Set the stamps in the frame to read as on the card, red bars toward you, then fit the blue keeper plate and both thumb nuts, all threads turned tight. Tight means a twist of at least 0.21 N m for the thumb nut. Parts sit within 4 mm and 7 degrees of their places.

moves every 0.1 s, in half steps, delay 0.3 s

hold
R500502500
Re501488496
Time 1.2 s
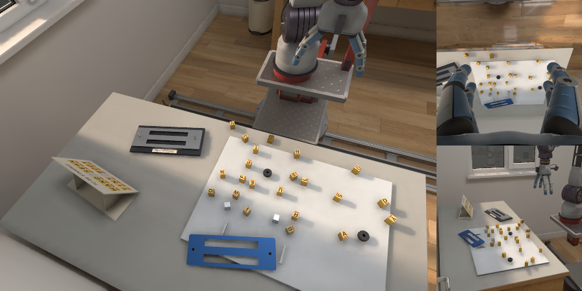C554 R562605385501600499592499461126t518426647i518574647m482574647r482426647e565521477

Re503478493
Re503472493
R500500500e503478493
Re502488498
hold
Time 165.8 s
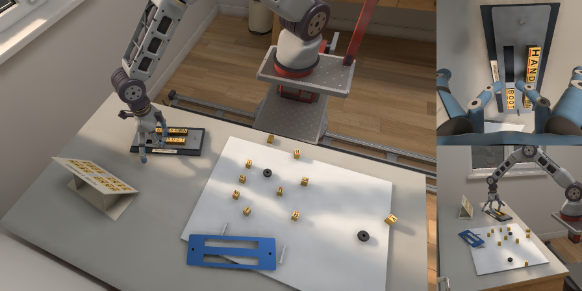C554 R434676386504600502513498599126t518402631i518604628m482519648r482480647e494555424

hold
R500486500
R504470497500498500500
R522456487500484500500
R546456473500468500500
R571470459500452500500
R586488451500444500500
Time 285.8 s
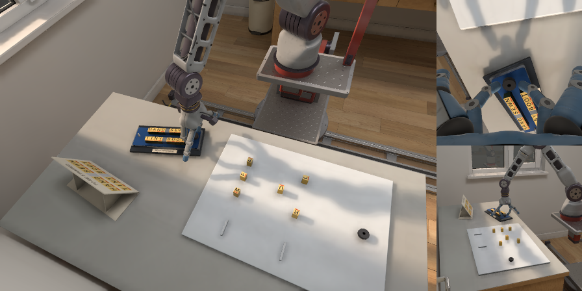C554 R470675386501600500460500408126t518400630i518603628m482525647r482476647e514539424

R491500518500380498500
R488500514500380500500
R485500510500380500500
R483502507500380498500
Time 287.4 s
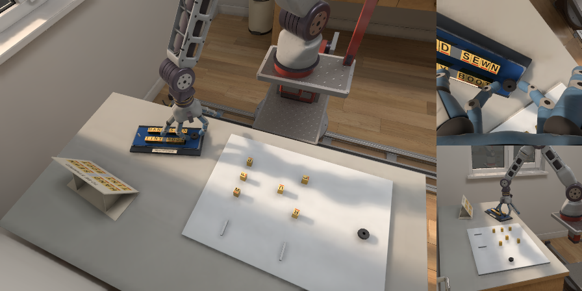C554 R465676392500600501594500534126t518400630i518603628m482524647r482477647e511539427

Rm500489498
Rr500511498
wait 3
R504502501500528500500
R510504500500560500500
R514504500500590500500
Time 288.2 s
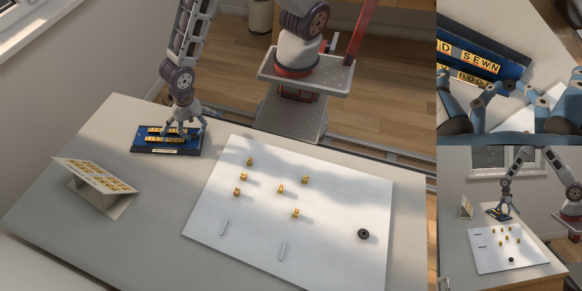C554 R465676392500600500594500534126t518400630i518603628m482519649r482482649e511539427

R518502497502610502500
R519502493502620502500
R517504489500622500500
R514504486500622500500
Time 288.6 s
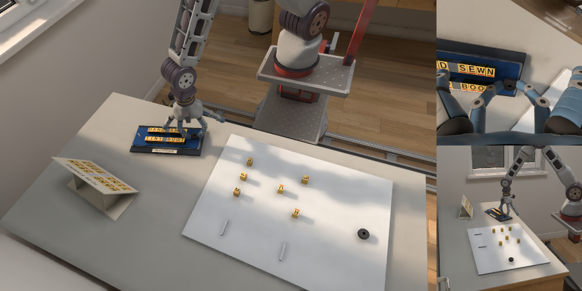C554 R467676392500600500599500487126t518400630i518603628m482520649r482482649e513538427

R511502482500622500500
R507502481500622500500
R503502479500622500500
R497504478500622500500
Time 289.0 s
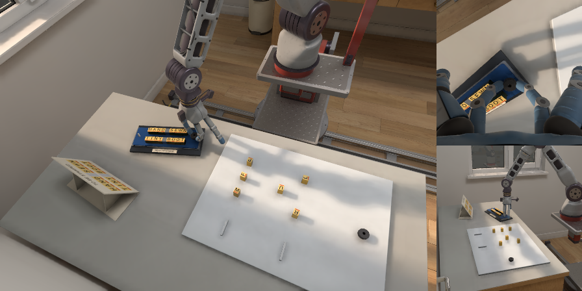C554 R470676391500600500563500422126t518400630i518603628m482519649r482482649e514538426

R493504479500622500500
R489502481500622500500
R487502484500622502500
R484504488500622502500
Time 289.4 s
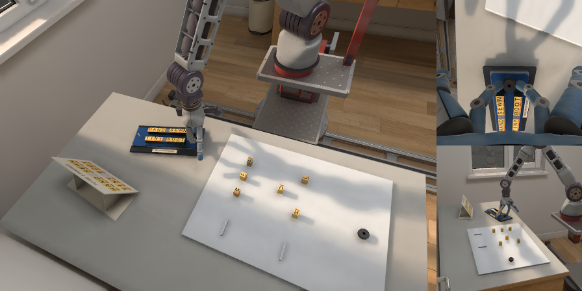C554 R471676387500600500481500402126t518400630i518603628m482518649r482481649e514539424

R480502491500622500500
R479502495500622500500
R480502499500622502500
R480502503500622502500
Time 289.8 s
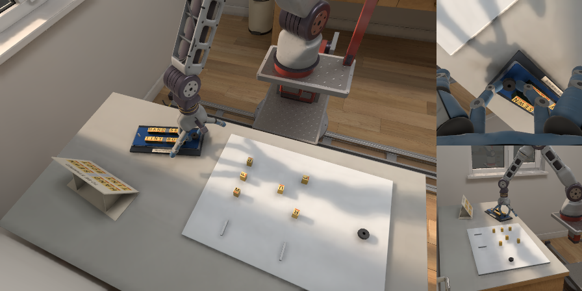C554 R468676383500600500408500462126t518400630i518603628m482518649r482481650e513541423

R481502507500622502500
R483502511500620502500
R486502514500620502500
R491502518500620502500
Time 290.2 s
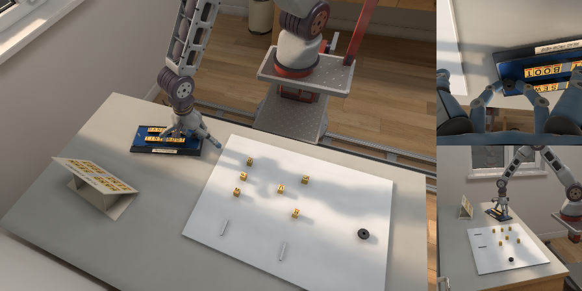C554 R464676384501600500412500547126t518400630i518603628m482518649r482481650e511542423

R495502519500620502500
R499502518500622502500
R503502518500618502500
R504502516502602502500
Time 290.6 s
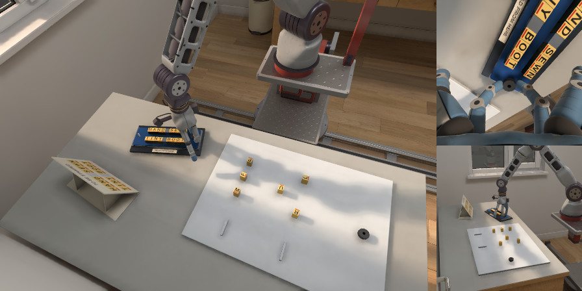C554 R462676387500600500478500598126t518400630i518603628m482518649r482481650e510542425

R506502511502578502500
R503502508500544502500
R501502504500516500500
hold
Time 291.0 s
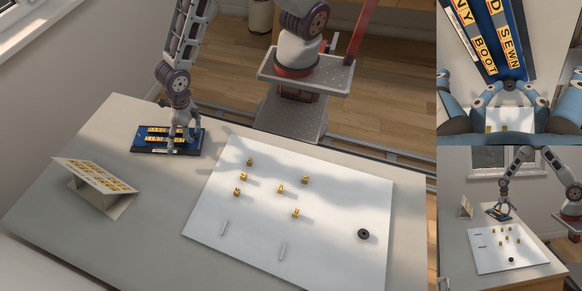C554 R462676390500600500547500588126t518400630i518603628m482519649r482482649e510541426

hold
Rm500505500r500496500
Rm500508500r500493500
Rm500510500r500490500
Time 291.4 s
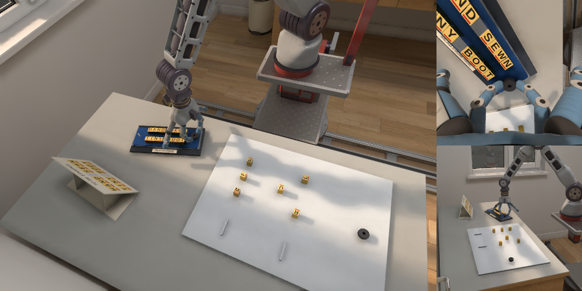C554 R463676391500600500564500577126t518400630i518603628m482519649r482482649e510540427

Rm500505500r500494500
Rm500500499r500499499
Rm500497498r500502498
Rr500502498
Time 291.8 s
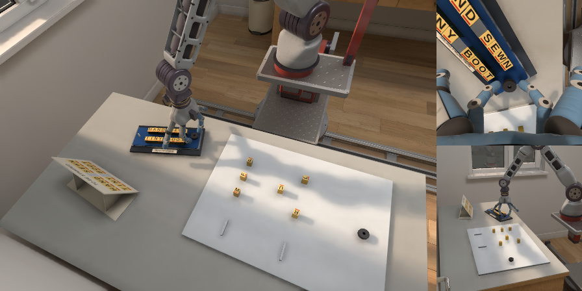C554 R462676391500600500564500577126t518400630i518603628m482527649r482475649e510541427

hold
Rm500500499r500500499
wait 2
R497500494500472500500
R496498488500438500500
R496498484500408500500
R496498484500390500500
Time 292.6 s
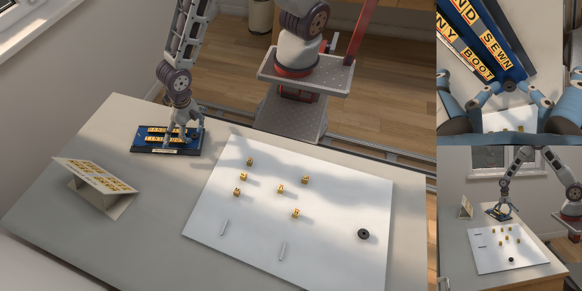C554 R462676391500600500564500577126t518400630i518603628m482524647r482476647e510541427

R499500482500380498500
R503500481500378498500
R507500481498376498500
R510498484498376498500
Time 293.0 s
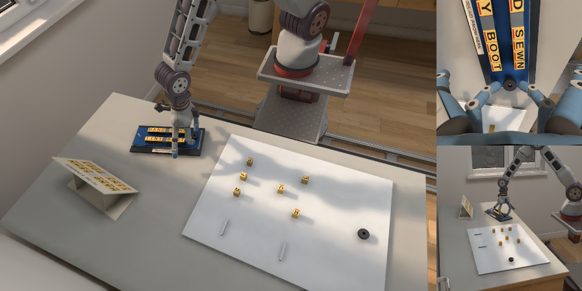C554 R461676387499600500498500600126t518400630i518603628m482525647r482476647e510542425

R514498488500378500500
R517500489500378500500
R519500493500378498500
R518500497500378498500
